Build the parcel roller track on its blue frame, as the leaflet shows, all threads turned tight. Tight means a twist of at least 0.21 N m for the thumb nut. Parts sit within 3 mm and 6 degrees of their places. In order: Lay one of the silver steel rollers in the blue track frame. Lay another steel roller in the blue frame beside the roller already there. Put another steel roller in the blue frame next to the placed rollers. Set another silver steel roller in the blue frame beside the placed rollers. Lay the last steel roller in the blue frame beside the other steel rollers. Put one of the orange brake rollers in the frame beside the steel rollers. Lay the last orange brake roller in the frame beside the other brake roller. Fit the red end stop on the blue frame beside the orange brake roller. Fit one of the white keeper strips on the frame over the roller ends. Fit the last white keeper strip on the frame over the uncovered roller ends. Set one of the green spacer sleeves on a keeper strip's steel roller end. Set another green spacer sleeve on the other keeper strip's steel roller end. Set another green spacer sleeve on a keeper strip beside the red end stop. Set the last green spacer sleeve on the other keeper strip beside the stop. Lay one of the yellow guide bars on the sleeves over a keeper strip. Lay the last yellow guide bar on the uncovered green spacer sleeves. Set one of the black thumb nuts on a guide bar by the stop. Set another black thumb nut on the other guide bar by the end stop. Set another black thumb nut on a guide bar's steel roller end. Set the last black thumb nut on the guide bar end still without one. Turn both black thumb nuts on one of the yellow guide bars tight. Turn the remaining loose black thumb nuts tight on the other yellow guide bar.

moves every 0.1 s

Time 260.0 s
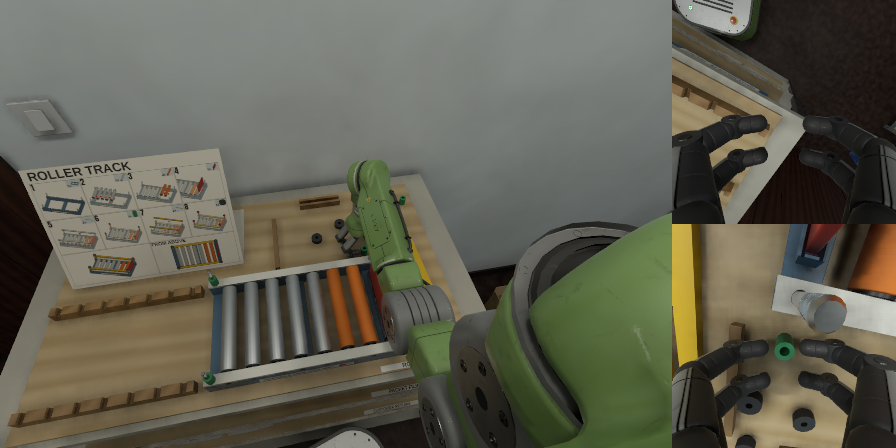C552 R518688379500600499409500460025t519480630i518521630m482521631r482479630e532627304 L349655258500600500422500437032t519524631i518477631m482476631r482524630e417619235 E474552

R501501500t500503500i500495500m500495500r500505500
Rt500502500i500495500m500495500r500505500
Rt500502500i500495500m500495500r500505500
Rt500503500m500497500
Rt500503500
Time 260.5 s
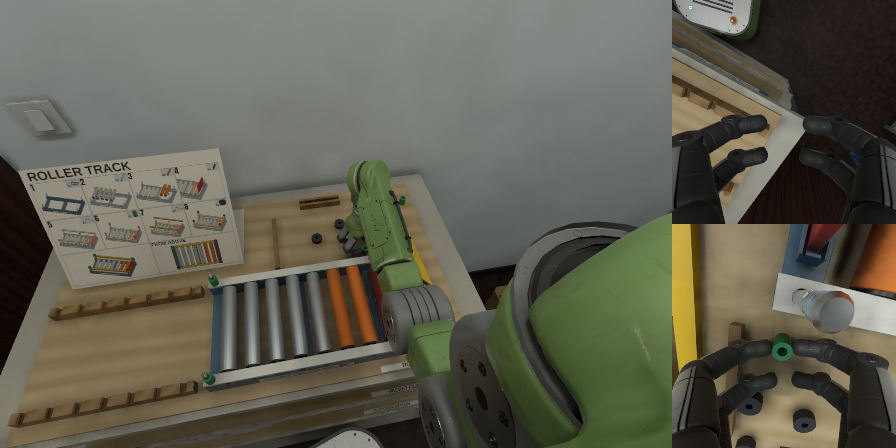C552 R518688379500600500409500460016t519483631i518515631m482515631r482486630e532628304 L349655258500600500422500437032t519524631i518477631m482476631r482524630e417619235 E474552

Rt500505497i500491495m500491495r500509496
Rt500509494i500483490m500484490r500515491
Rt500507495i500486492m500487492r500512493
Rt500507497i500487495m500493498r500506498
Rt499505498i500491496m500498501r500502500
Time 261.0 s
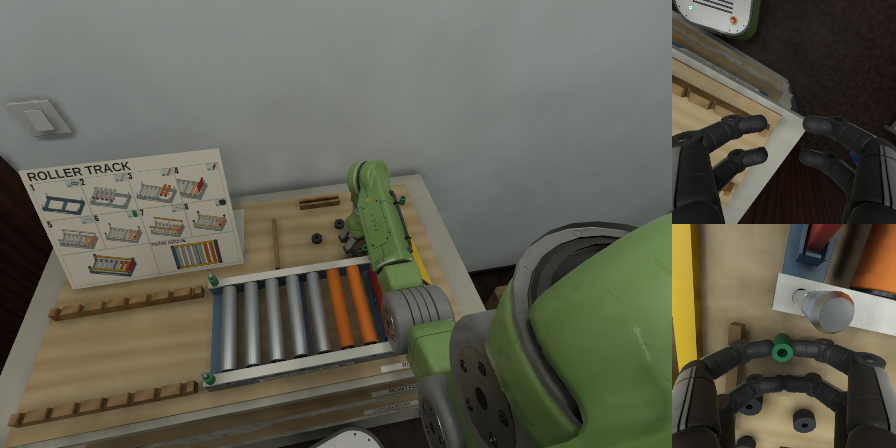C552 R518688379500600500409500460012t519485630i518513630m482506626r482494627e532628304 L349655258500600500422500437032t519524631i518477631m482476631r482524630e417619235 E474552

R501498499t499504499i500493497m500500502r500500501
R501490499t500503499i500494498m500502502r500499501
R501481498500501500500t500502499i500496498m500503501r500498501
R501469495500503500500m500503501r500497501
R503459491500506500500t500502499i500497498
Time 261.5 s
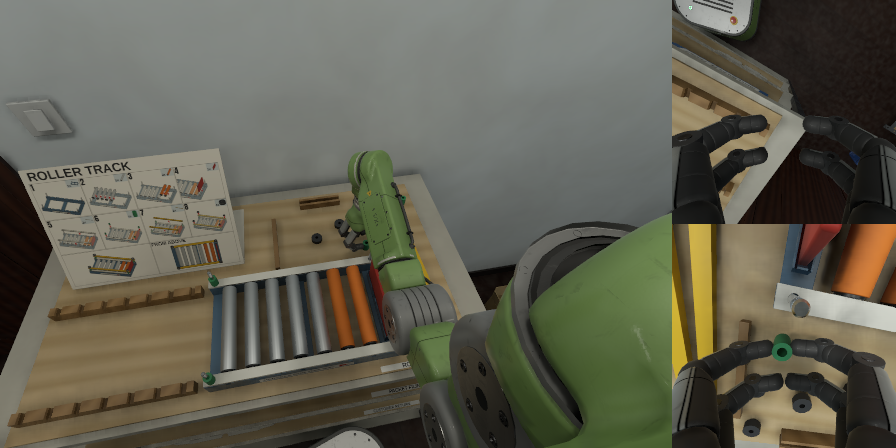C552 R518678378500600500407500462013t518484631i518513631m482509629r482491628e532626303 L349655258500600500422500437032t519524631i518477631m482476631r482524630e417619234 E474552

R505454487500508500500t500502499i500497499m500502501r500498501
R506455485499509500500t500501499i500498499r500498501
R506464483499511500500m500502501
R506476482499512500500
R506488484499510500500t500501500i500498499r500499501
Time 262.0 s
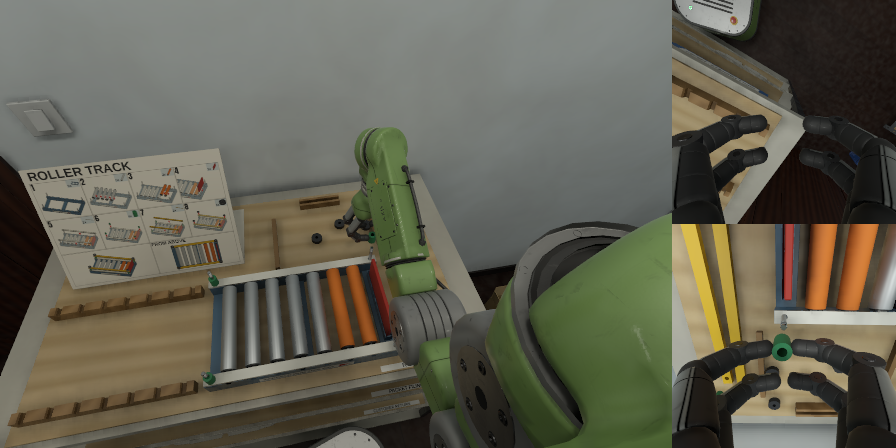C552 R520661371500600500402500478014t518483630i518514631m482511629r482489629e534619298 L349655258500600500422500437032t519524631i518477631m482476631r482524630e417619235 E474552

R505495489499507500500
R503499494500504500500
hold
Rr500499500
R501499499499500500500
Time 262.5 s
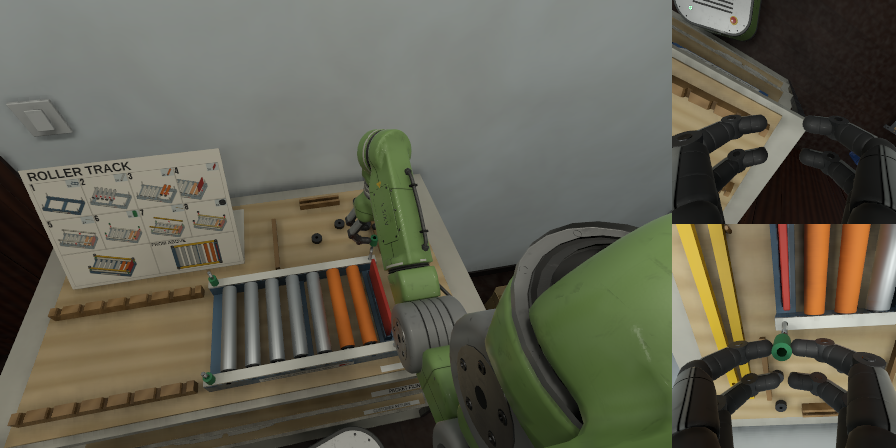C552 R521660368500600500401500485015t518483631i518514631m482511630r482488630e534620295 L349655258500600500422500437032t519524631i518477631m482476631r482524630e417619235 E474552

R501499499
hold
hold
Ri500499499
hold
R500500499
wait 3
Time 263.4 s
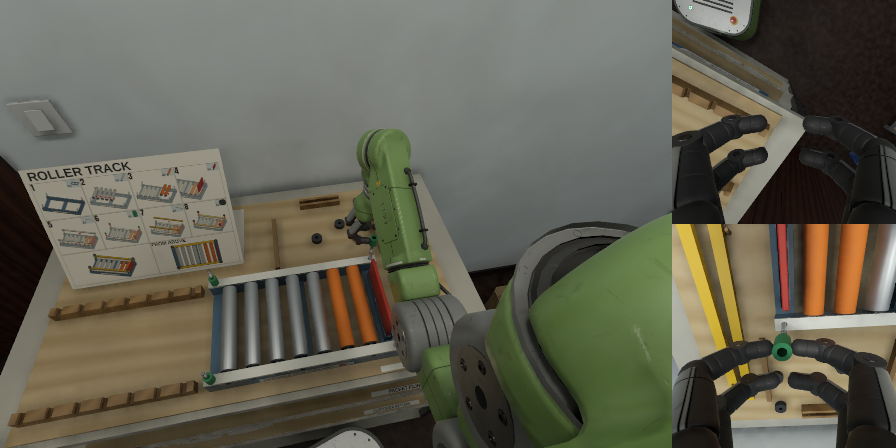C552 R521660368500600499401500485015t518483631i518514631m482511630r482487630e534619296 L349655258500600500422500437032t519524631i518477631m482476631r482524630e417619235 E474552

R501501499
R501503499500500499500
R500505499499500498500
R500505499499500498500
R500505500
